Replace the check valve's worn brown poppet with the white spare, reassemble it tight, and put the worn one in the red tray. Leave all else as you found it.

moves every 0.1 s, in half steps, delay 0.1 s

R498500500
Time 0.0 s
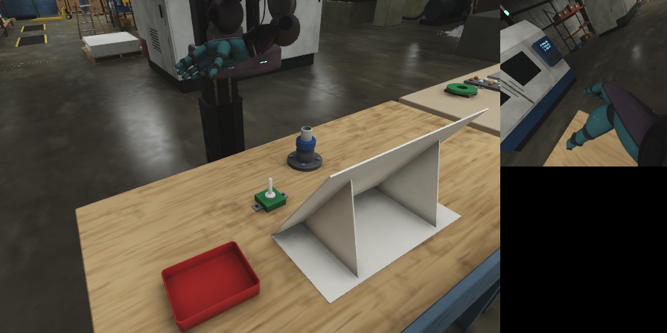C534 R464549424441538429424502565096t515488623i521606624m504606625r487607622l472604602e511457489

B498496500
B492487500
B484475500
R488498504 B477464500
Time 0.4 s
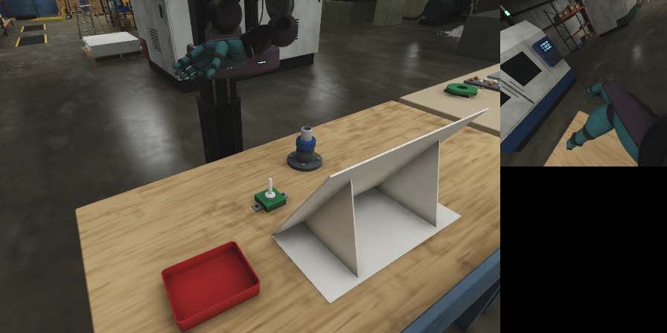C534 R461549424440538429424502565096t515488623i521606624m504606625r487607622l472604602e509457489

B471455501
B468450501
B468450501
B470453500
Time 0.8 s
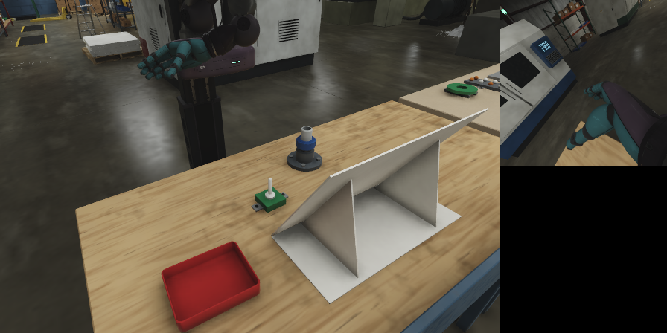C534 R437548428441538429424502565096t515488623i521606624m504606625r487607622l472604602e487457492

B474459500
B480467500
B487479501
B494491500
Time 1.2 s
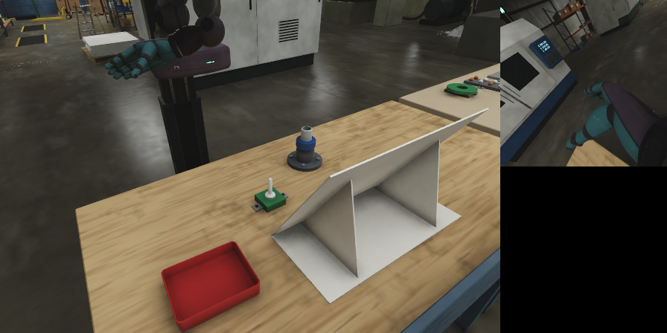C534 R417549430441538429424502565096t515488623i521606624m504606625r487607622l472604602e466457495

hold
hold
hold
hold
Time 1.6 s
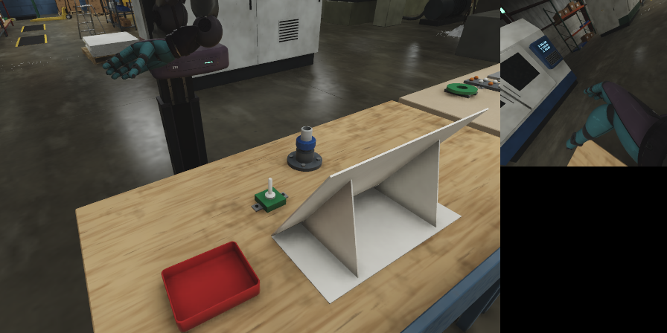C534 R417549430441538429424502565096t515488623i521606624m504606625r487607622l472604602e463457495

hold
R496502503
R498510502e500510500
R498522500e500522500
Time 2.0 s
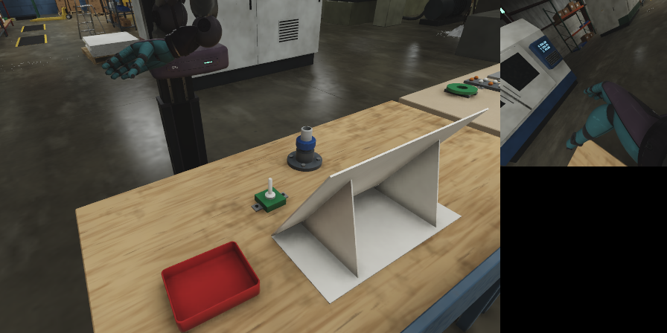C534 R416549431441538429424502565096t515488623i521606624m504606625r487607622l472604602e463457495

R498536500e498536502
R498548500e500548500
R496560503e505558495
R496564503e507560493
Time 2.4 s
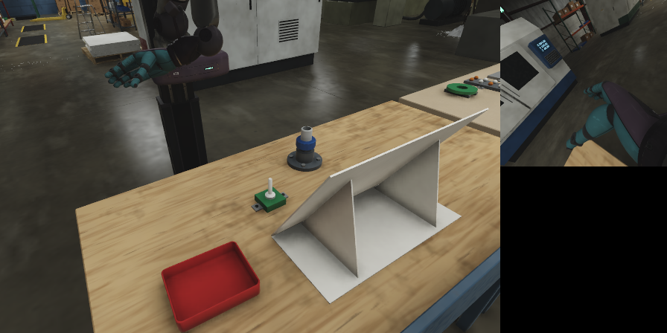C534 R416555430441538429424502565096t515488623i521606624m504606625r487607622l472604602e463462495

R496560503e505558495
R498556502e502554498
R498552502e500552500
R498550502e498552500
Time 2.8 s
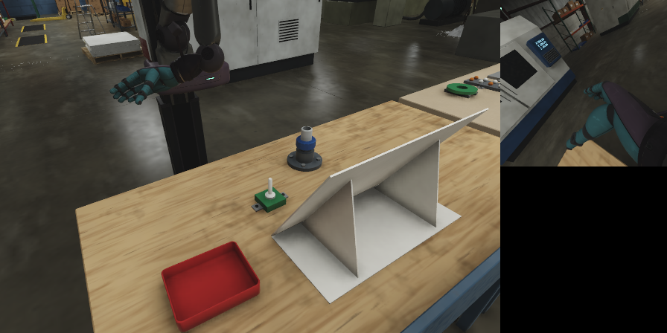C534 R416566430441538429424502565096t515488623i521606624m504606625r487607622l472604602e464472494

R496550501e498552500
R496550501e498552500
R498552500e500552500
R498552500e500552500
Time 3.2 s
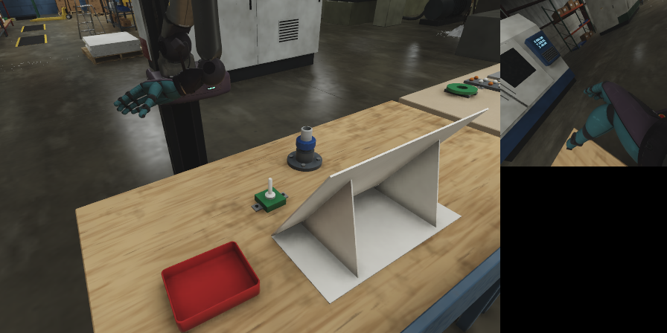C534 R416575430441538429424502565096t515488623i521606624m504606625r487607622l472604602e464481494

R498550502e500552502
R498550502e500552502
R498550502e500552502
R498552500e500552500
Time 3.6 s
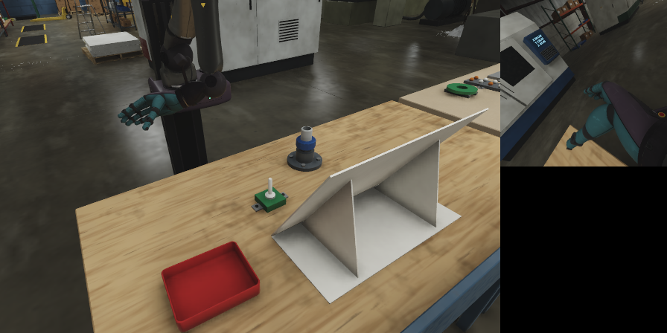C534 R416584431441538429424502565096t515488623i521606624m504606625r487607622l472604602e464490494

R498550500e498552500
R496542501e493548505
R496530501e491536509
R496516503
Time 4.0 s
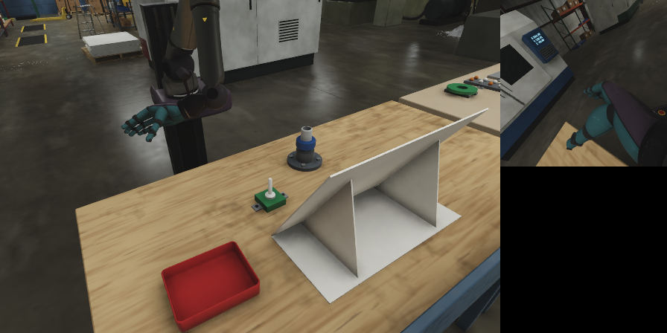C534 R416592430441538429424502565096t515488623i521606624m504606625r487607622l472604602e464499494

hold
hold
hold
hold
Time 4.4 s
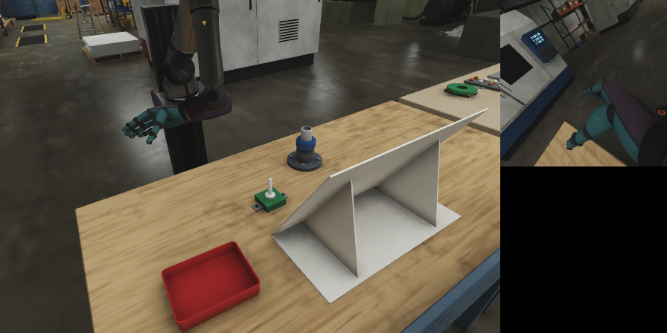C534 R416593431441538429424502565096t515488623i521606624m504606625r487607622l472604602e463501495

Ri501500500r500492501l500499501
R498500500i502500500m501500500r500462496l502480507
Rm502500500r502437471l505448498
Ri502500500m502500500r502446450l507437471
Rr502473451l505458452
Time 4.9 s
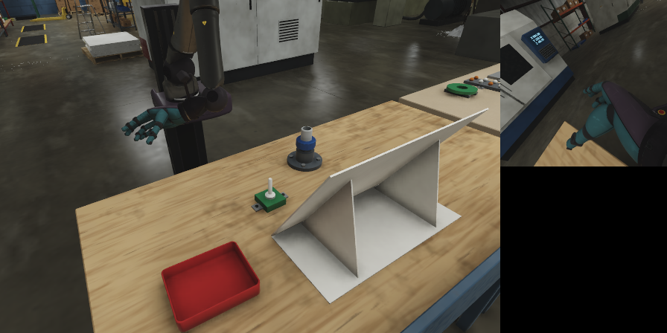C534 R416593430441538429424502565096t515488623i523605624m505606625r487567616l474581609e463501495

Rr501495472
Rl500500482
hold
R504500501500504498500t500505501i500495501m500495500r500500499l501501498
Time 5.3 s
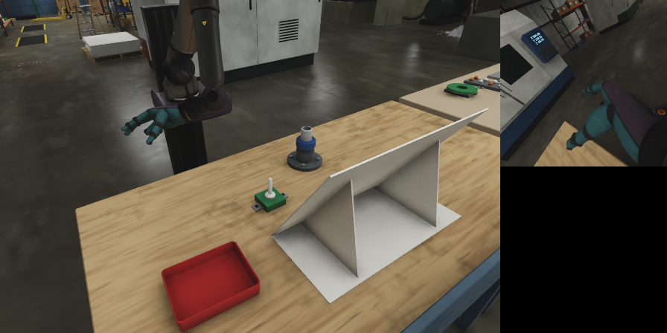C534 R416593430441538429424502565096t515488623i524605624m506606625r490540567l478538562e463501495

R517498503497510494500
R533498503492518489500m500495500
R549496504489528483500t500506501i500497500m500499500r500501499l500500499
R561496504489534480500t500501500i500499500m500499500
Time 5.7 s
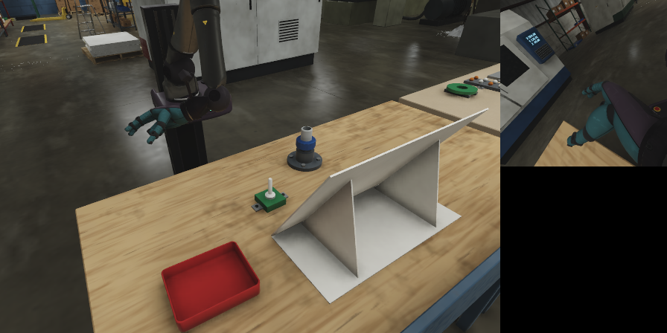C534 R419593431438539431427505568094t515493624i524600625m506602625r490540566l479539560e463502495

R567496504488538478500
R569496503488538476500i500501500
R567496504486540476500t500499500
R568496505486540476500
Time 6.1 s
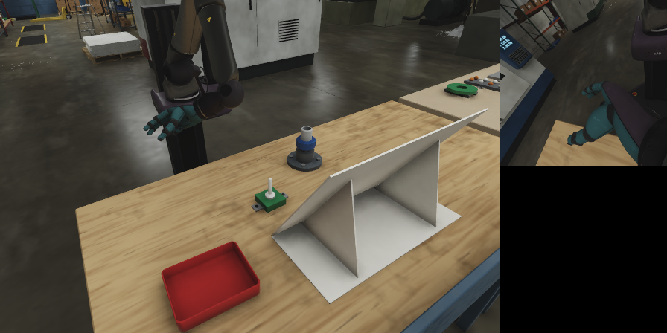C534 R430592432430543443444518581091t515494624i524600625m506601625r490541566l479539559e464503494

R568496505486540476500
R567494504486538478500
R567494504486538478500
R567494504486538476500
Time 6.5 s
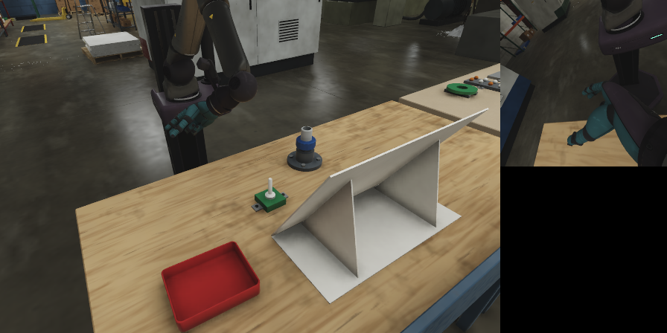C534 R442592433424548456468532589092t515493624i524600625m506601625r490541566l479539559e465504492

R567494504486538476500
R565494504488540476500
R565496504488540476500
R565496504488540476500
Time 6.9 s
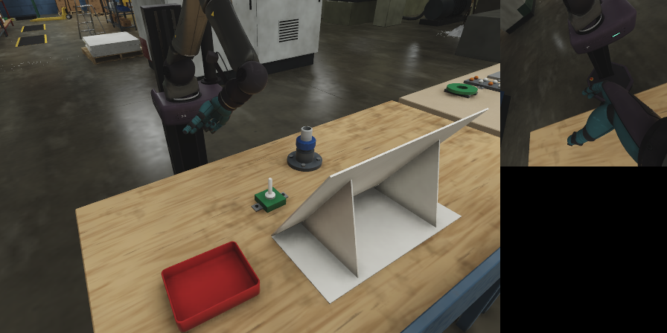C534 R454591434423556469494541591092t515494624i524600625m506601625r490541566l479539559e466505490

R565494504486538478500
R565494504486538478500
R563494504486538476500
R563494504486540476500e500500502
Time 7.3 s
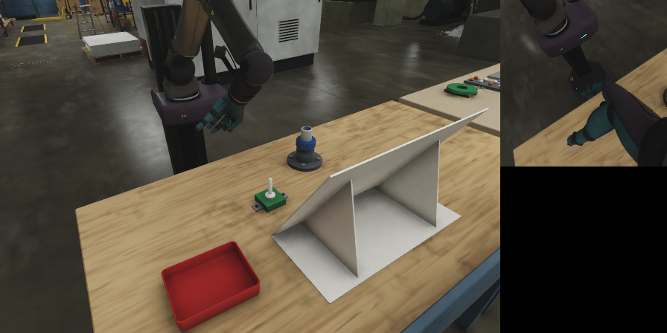C534 R465591435425564482521547586092t515494624i524600625m506601625r490541566l479539559e466506488

R563492504486540476500
R563492504486540476500
R564494506486538476500
R564494506488538476500
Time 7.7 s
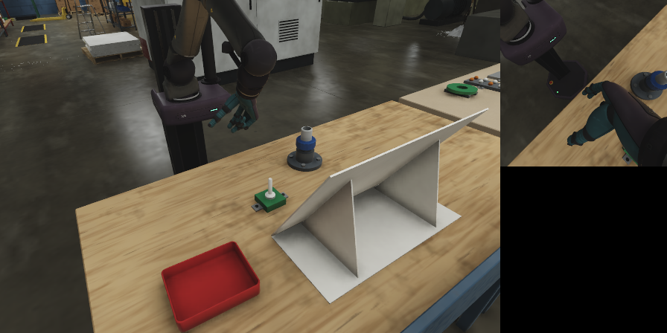C534 R477590436432573494546549574092t515494624i524600625m506601625r490541566l479539559e465506489

R564494506488538476500
R563494504486540476500
R562494506486540476500
R562494506486540476500
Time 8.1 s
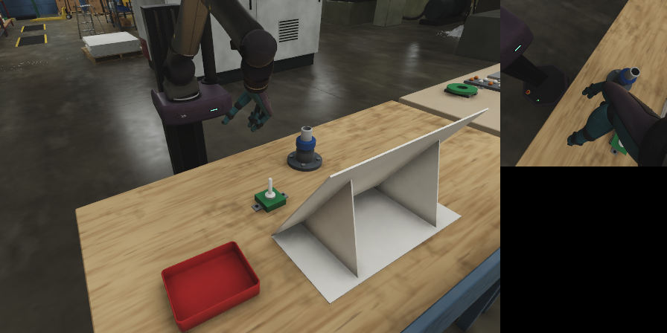C534 R489590437442582502568546557092t515494624i524600625m506601625r490541566l479539559e464504490

R562494506486538476500
R562494506486538476500
R562494508486538476500
R562494508488540476500
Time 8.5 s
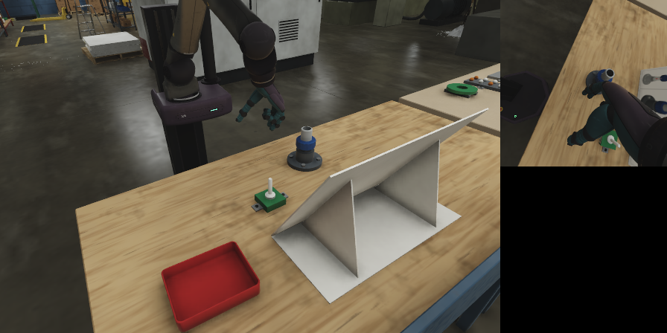C534 R500589438455589507585540536092t515494624i524600625m506601625r490541566l479539559e462502494

R562494508488540476500
R562494508486540476500e497484531
R564494508486538476500
R562494508486538476500
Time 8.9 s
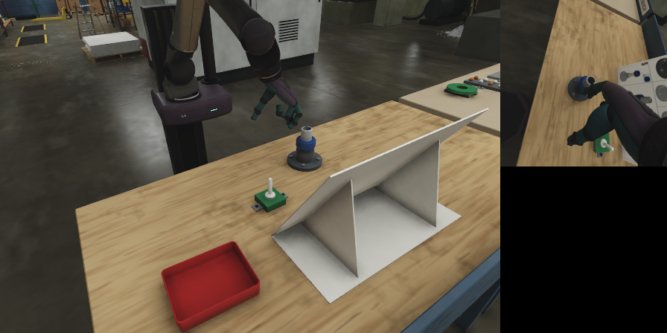C534 R512589440470595509595529512092t515494624i524600625m506601625r490541566l479539559e460499498

R562494508486538476500
R562494508486540476500
R562494508486540476500
R556494509486538478500
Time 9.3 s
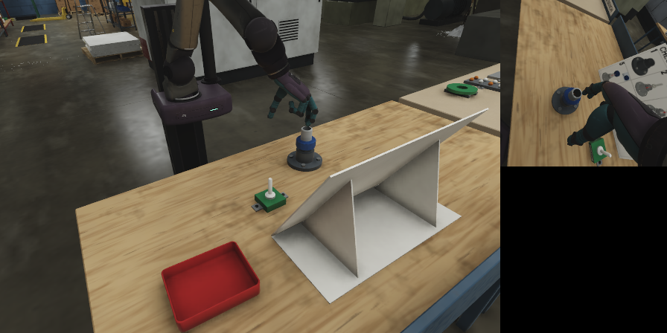C534 R524588441485599506598516488092t515494624i524600625m506601625r490541566l479539559e459496504

R546496509486536478500
R533502507489528483500
R525514504494516489500
R519518503
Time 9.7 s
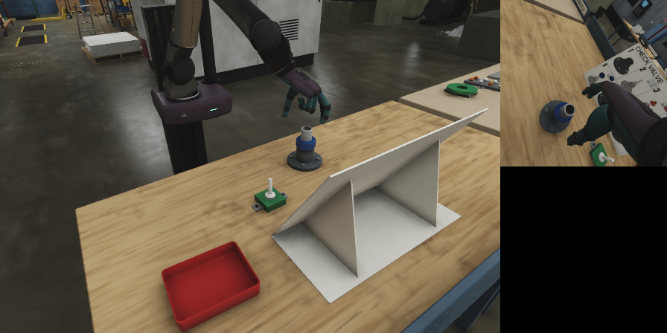C534 R533588442498600501594502466092t515494624i524600625m506601625r490541566l479539559e458495508

R509516503500502498500
hold
hold
hold
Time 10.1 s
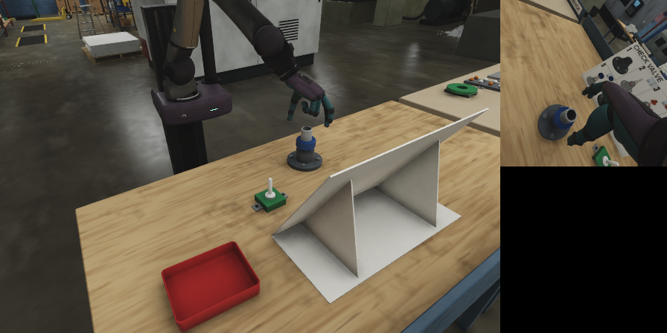C534 R536591442500600500593500464092t515494624i524600625m506601625r490541566l479539559e460496508

hold
R498498500
hold
R498496500
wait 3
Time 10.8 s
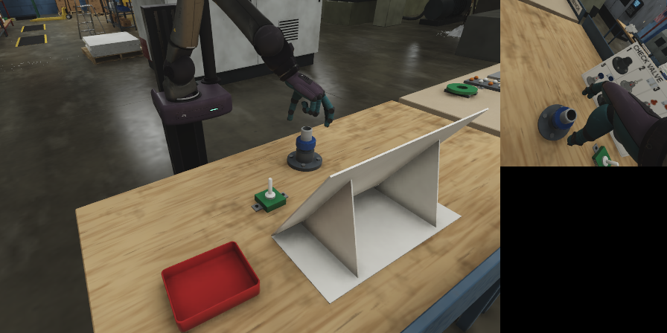C534 R536591442500600500593500464092t515494624i524600625m506601625r490541566l479539559e460496508

R496510503500506500500t500506500i500495500m500495500
R497526505500514500500
R499548506500522500500i500495500m500495500
R499560508500528500500t500505500i500495500m500495500
R499562506500530500500t500505500i500495500m500495500
